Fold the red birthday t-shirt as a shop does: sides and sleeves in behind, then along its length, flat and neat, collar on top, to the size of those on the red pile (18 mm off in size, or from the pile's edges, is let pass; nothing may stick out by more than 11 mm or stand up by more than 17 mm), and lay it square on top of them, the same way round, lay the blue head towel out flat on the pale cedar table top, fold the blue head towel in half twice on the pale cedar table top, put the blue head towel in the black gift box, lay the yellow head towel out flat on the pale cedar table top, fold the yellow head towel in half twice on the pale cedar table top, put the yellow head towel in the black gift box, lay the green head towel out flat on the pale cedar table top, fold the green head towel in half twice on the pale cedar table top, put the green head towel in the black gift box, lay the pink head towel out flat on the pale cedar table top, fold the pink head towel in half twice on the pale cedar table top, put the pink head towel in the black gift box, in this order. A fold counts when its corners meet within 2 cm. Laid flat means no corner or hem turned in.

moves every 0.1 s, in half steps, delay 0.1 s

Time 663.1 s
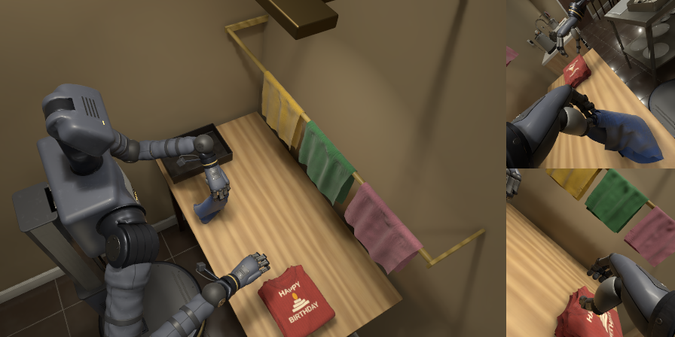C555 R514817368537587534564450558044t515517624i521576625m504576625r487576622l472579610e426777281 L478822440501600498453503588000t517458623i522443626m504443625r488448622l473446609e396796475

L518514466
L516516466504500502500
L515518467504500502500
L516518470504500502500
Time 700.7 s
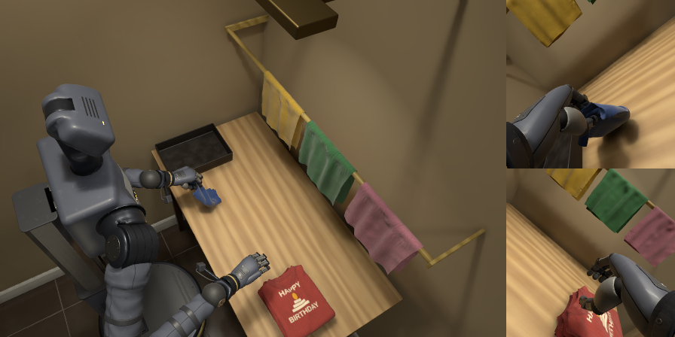C555 R514817368537587534564450558044t515517624i521576625m504576625r487576622l472579610e426777281 L457831460530594516417534456001t516458623i521442626m504442625r487446622l472445609e341795452

L532456513497500505500i499510496r501502500e547516533
L533458511497500505500t501487495e548514529
L533458511e549514518
L535456510497500501500i500511496
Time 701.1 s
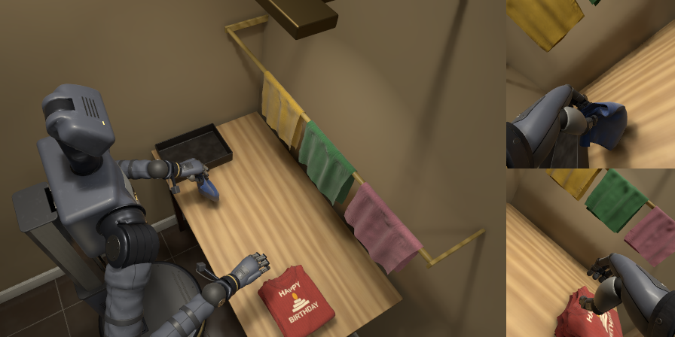C555 R514817368537587534564450558044t515517624i521576625m504576625r487576622l472579610e426777281 L464822462526595514416530455001t516458623i521442626m504443625r488448622l472446609e351798458

L536456508497500501500
L538458504499500502500
L539460503498500504500
L537460502
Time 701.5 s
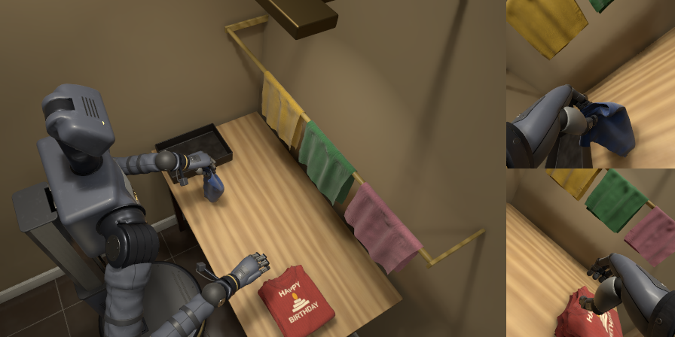C555 R514817368537587534564450558044t515517624i521576625m504576625r487576622l472579610e426777281 L473812464525596512415528455001t516458623i521442626m504442625r488448622l472446609e366802460

L538460500499500502500
L537462497499500502500
L537462495499500502500
L537466491e562498509
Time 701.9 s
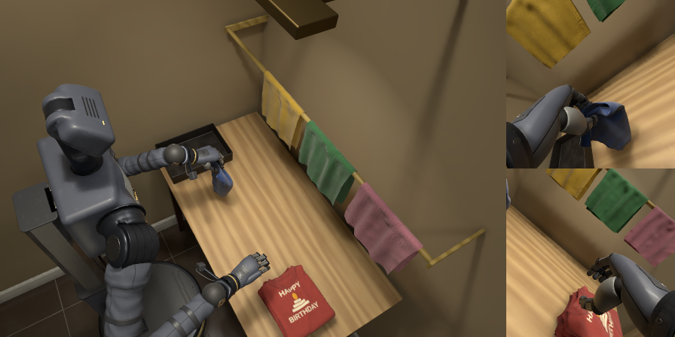C555 R514817368537587534564450558044t515517624i521576625m504576625r487576622l472579610e426777281 L480804464523597512415526455001t516458623i521442626m504442625r488448622l472446609e379803460

L535470486e557492524
L530474483e550490521
L525480485e541492510
L518486489e532494508
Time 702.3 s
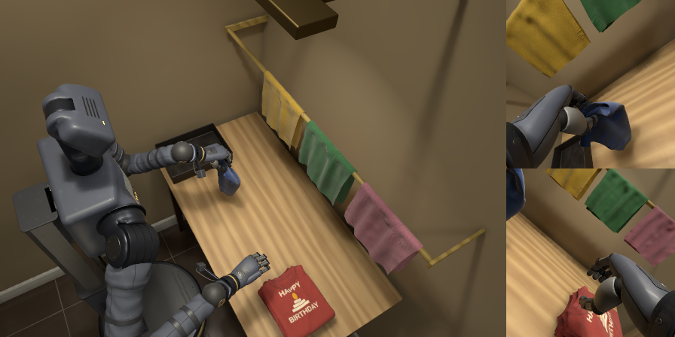C555 R514817368537587534564450558044t515517624i521576625m504576625r487576622l472579610e426777281 L487798460523597512415526455001t516458623i521442626m504442625r488448622l472446609e390802464

L511492492e518494508
L504496495
hold
hold
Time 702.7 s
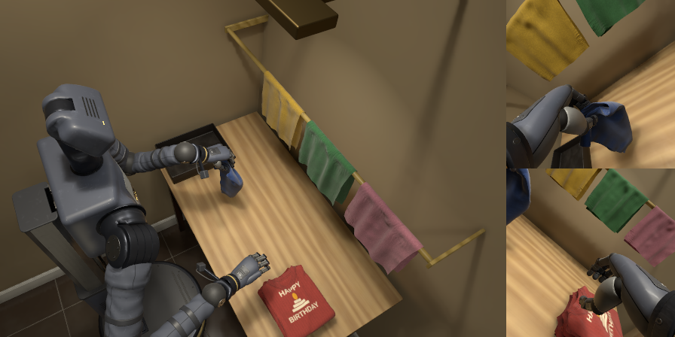C555 R514817368537587534564450558044t515517624i521576625m504576625r487576622l472579610e426777281 L489797459523597512415526455001t516458623i521442626m504442625r488448622l472446609e393801465

hold
hold
hold
hold
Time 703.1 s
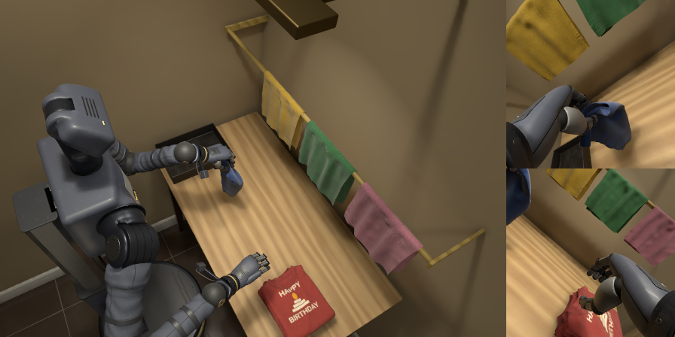C555 R514817368537587534564450558044t515517624i521576625m504576625r487576622l472579610e426777281 L489797459523597512415526455001t516458623i521442626m504442625r488448622l472446609e393801465

hold
hold
hold
hold
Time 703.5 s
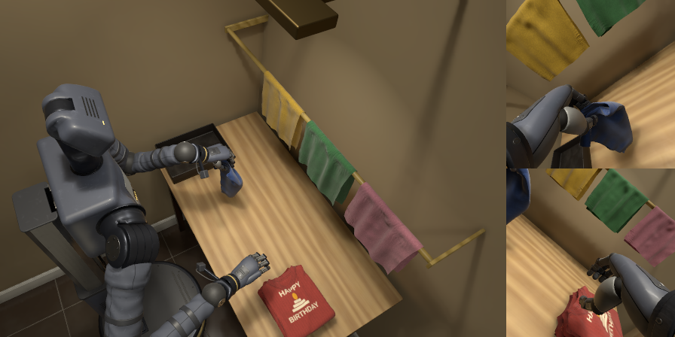C555 R514817368537587534564450558044t515517624i521576625m504576625r487576622l472579610e426777281 L489797459523597512415526455001t516458623i521442626m504442625r488448622l472446609e393801465

hold
hold
hold
hold
L501498498500506500500
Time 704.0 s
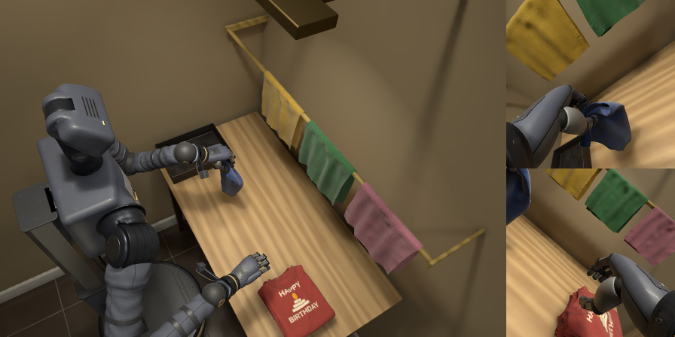C555 R514817368537587534564450558044t515517624i521576625m504576625r487576622l472579610e426777281 L489797459523597512415526455001t516458623i521442626m504442625r488448622l472446609e393801465

L502498496500510500500
L505498494500516500500
L509498491500522500500
L510496489500530500500
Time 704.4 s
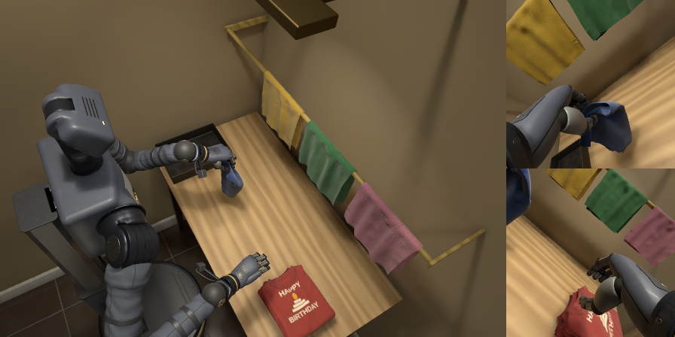C555 R514817368537587534564450558044t515517624i521576625m504576625r487576622l472579610e426777281 L490797458524597509410526465001t517458623i521442626m504442625r488448622l472446609e392800468

L509496486500534500500
L509498485498534499500
L511498485498534499500
L512496484500536500500
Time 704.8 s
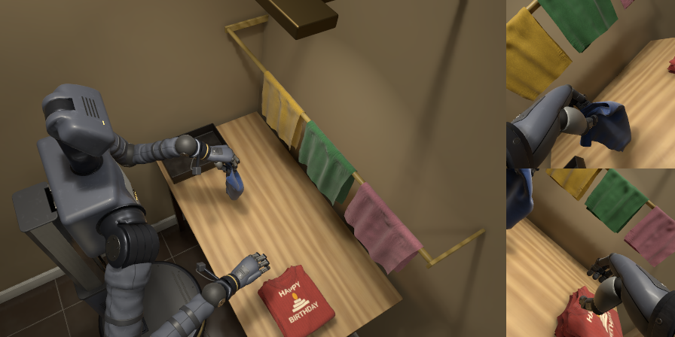C555 R514817368537587534564450558044t515517624i521576625m504576625r487576622l472579610e426777281 L492797454525597503404526488001t517458623i521442626m504442625r488448622l472446609e392797475

L510496483500536500500
L509498485500534500500
L511500485498534499500
L510498483498536499500
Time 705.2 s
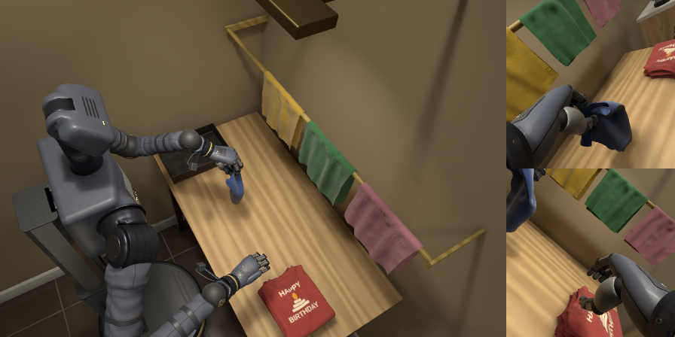C555 R514817368537587534564450558044t515517624i521576625m504576625r487576622l472579610e426777281 L495796451525597496404525513000t517458623i521442626m504443625r488448622l472446609e394793482

L510498483501536498500
L510500483500534500500
L510500483500534500500
L510498483500536500500
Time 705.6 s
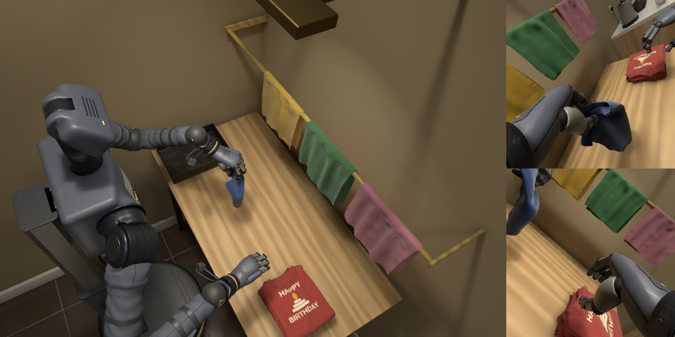C555 R514817368537587534564450558044t515517624i521576625m504576625r487576622l472579610e426777281 L497796447524597490411526538000t517458623i521442626m504443625r488448622l472446609e397789488

L510500483498536499500
L510500483498534499500
L510500483500534500500
L509500480500534500500
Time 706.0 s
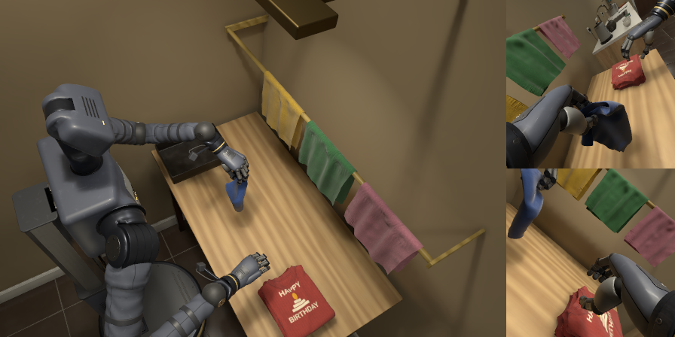C555 R514817368537587534564450558044t515517624i521576625m504576625r487576622l472579610e426777281 L499796443521597485422526557000t517458623i521442626m504443625r488448622l472446609e401786490

L511500481500534500500
L509500480500536500500
L509500480500536500500
L509502480500534500500
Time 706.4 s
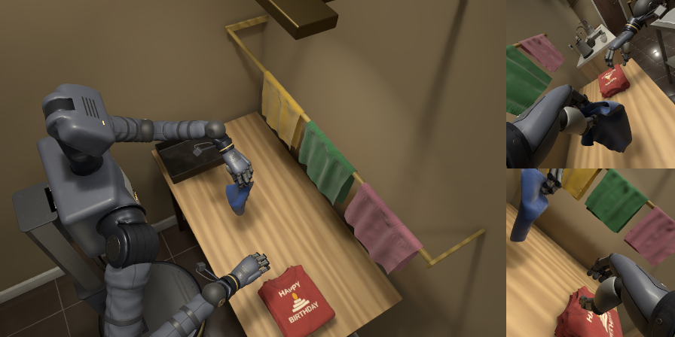C555 R514817368537587534564450558044t515517624i521576625m504576625r487576622l472579610e426777281 L501796438516597480442526577000t517457623i521442626m504443625r488448622l472446609e411781491

L509502480500534500500
L509502480500534500500
L509502480500534500500
L508502482499530502500
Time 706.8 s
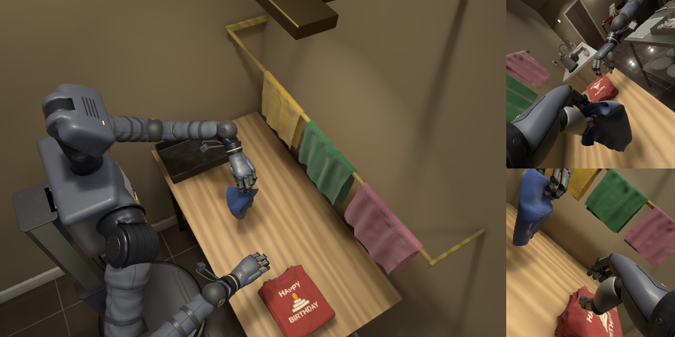C555 R514817368537587534564450558044t515517624i521576625m504576625r487576622l472579610e426777281 L503797434510597476464526590000t517457623i521442626m504443625r488448622l472446609e419778488

L507502485500526500500
L505502489500520500500
L502500492500514500500
hold
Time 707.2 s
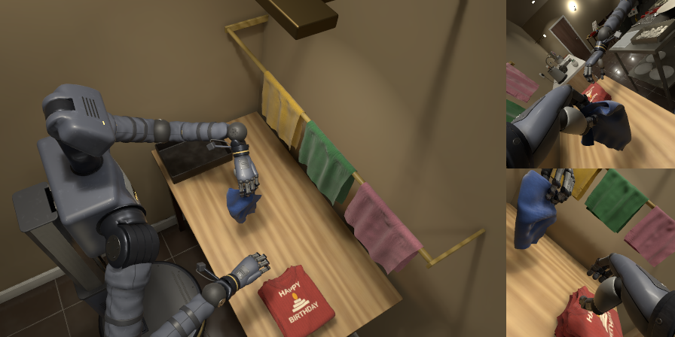C555 R514817368537587534564450558044t515517624i521576625m504576625r487576622l472579610e426777281 L504797431506597475477526594000t518457623i521442626m504443625r488448622l472446609e424776486

L500500500
hold
hold
hold
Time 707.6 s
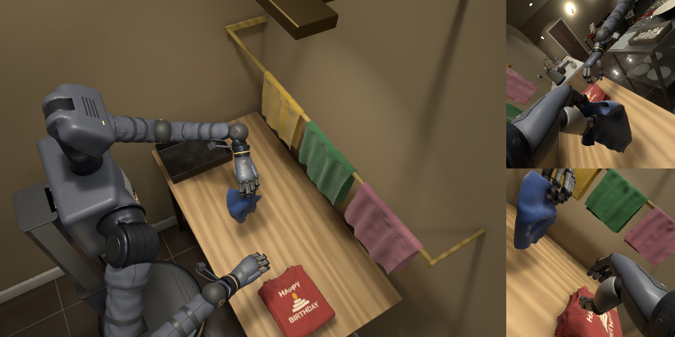C555 R514817368537587534564450558044t515517624i521576625m504576625r487576622l472579610e426777281 L504797431506597475478526594000t518457623i521442626m504443625r488448622l472446609e425776485

hold
hold
hold
hold
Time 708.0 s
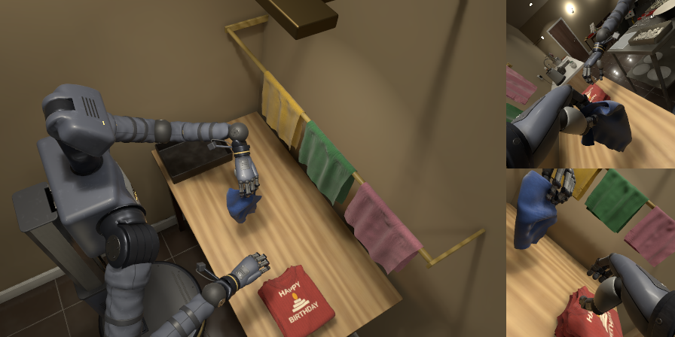C555 R514817368537587534564450558044t515517624i521576625m504576625r487576622l472579610e426777281 L504797431506597475478526594000t518457623i521442626m504443625r488448622l472446609e425776485

hold
hold
hold
hold
hold
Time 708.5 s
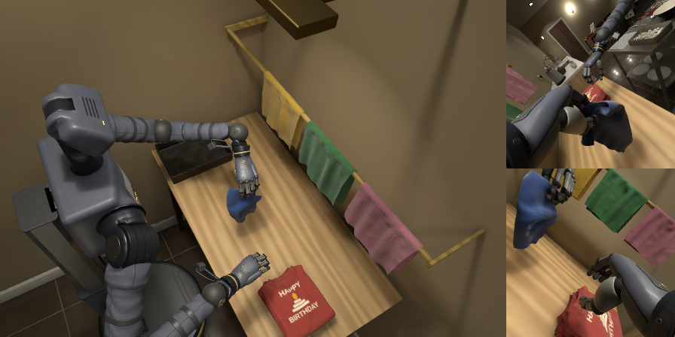C555 R514817368537587534564450558044t515517624i521576625m504576625r487576622l472579610e426777281 L504797431506597475478526594000t518457623i521442626m504443625r488448622l472446609e425776485

L492470536
L489452552
L507496470
L523546389
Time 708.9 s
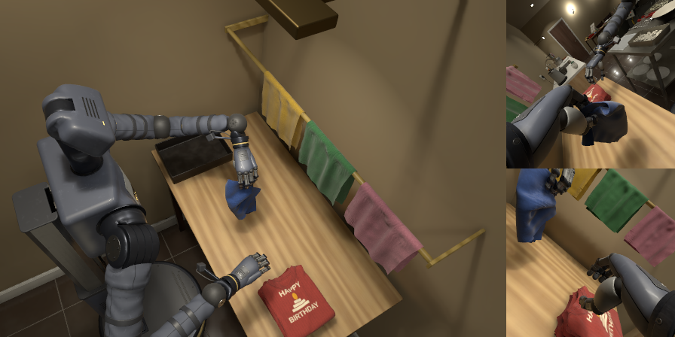C555 R514817369537587533564450558044t515517624i521576625m504576625r487576622l472579610e426777281 L503793434506597475478526594000t518457623i521442626m504443625r488448622l472446609e426774487

L504514478
L479460598
L494488532
L517540411
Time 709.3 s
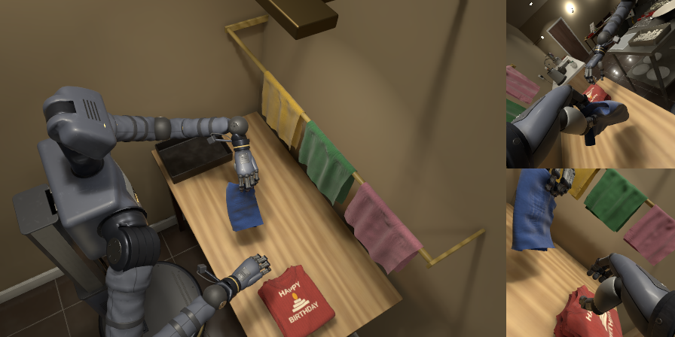C555 R515818367537587534564450558044t515517624i521576625m504576625r487576622l472579610e426777281 L503792437506597476478525594000t518457623i521442626m504443625r488448622l472446609e425774488

L505512471
L480458594
L487476571
L502530477
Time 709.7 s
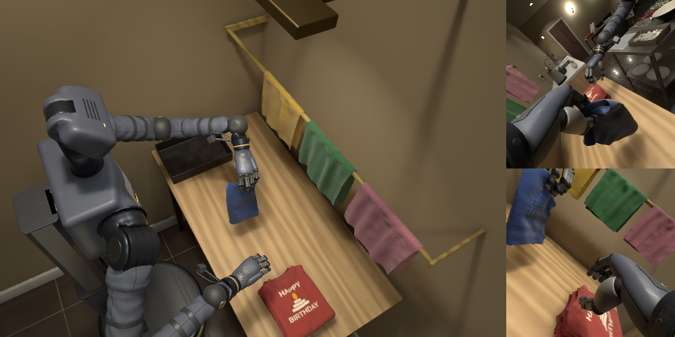C555 R515817367537587534564450558044t515517624i521576625m504576625r487576622l472579610e426777281 L503792438506597475478526594000t518457623i521442626m504443625r488448622l472446609e424774489

L507538448
L507514470
L505500489
hold
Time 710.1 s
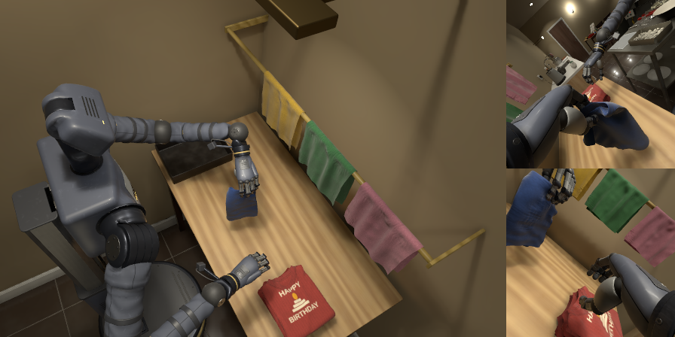C555 R514817368537587534564450558044t515517624i521576625m504576625r487576622l472579610e426777281 L504797431506597475478526594000t518457623i521442626m504443625r488448622l472446609e425776484

hold
hold
hold
hold
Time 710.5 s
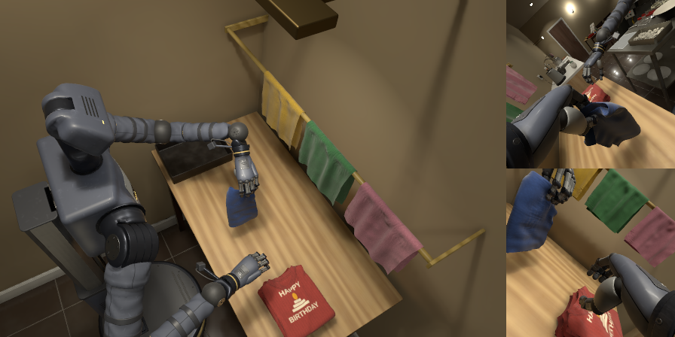C555 R514817368537587533564450558044t515517624i521576625m504576625r487576622l472579610e426777281 L504797432506597475478526594000t518457623i521442626m504443625r488448622l472446609e425776484

L503500495
hold
hold
hold
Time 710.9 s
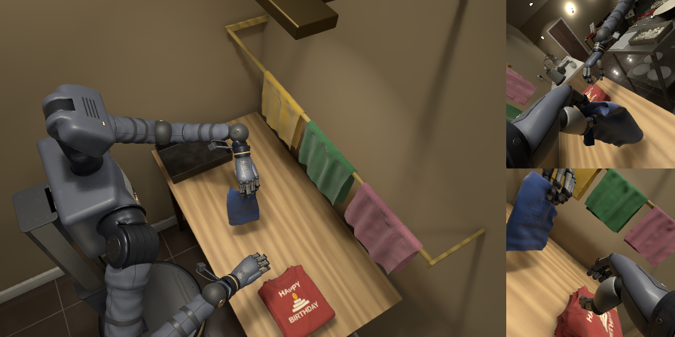C555 R514817368537587534564450558044t515517624i521576625m504576625r487576622l472579610e426777281 L504797431506597475478526594000t518457623i521442626m504443625r488448622l472446609e426776484

hold
hold
hold
hold
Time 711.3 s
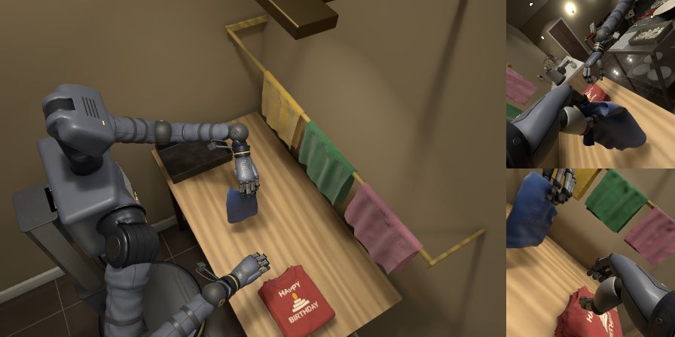C555 R514817368537587534564450558044t515517624i521576625m504576625r487576622l472579610e426777281 L504797431506597475478526594000t518457623i521442626m504443625r488448622l472446609e426776484

hold
hold
hold
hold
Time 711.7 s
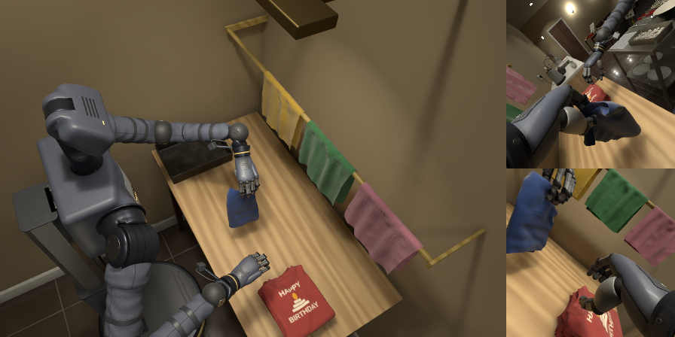C555 R514817368537587534564450558044t515517624i521576625m504576625r487576622l472579610e426777281 L504797431506597475478526594000t518457623i521442626m504443625r488448622l472446609e426776484

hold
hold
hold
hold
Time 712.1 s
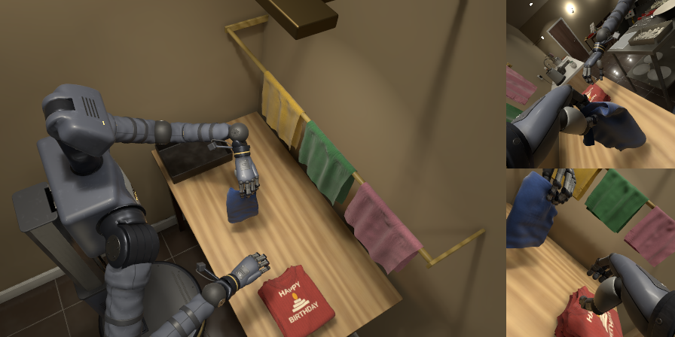C555 R514817368537587534564450558044t515517624i521576625m504576625r487576622l472579610e426777281 L504797431506597475478526594000t518457623i521442626m504443625r488448622l472446609e426776484

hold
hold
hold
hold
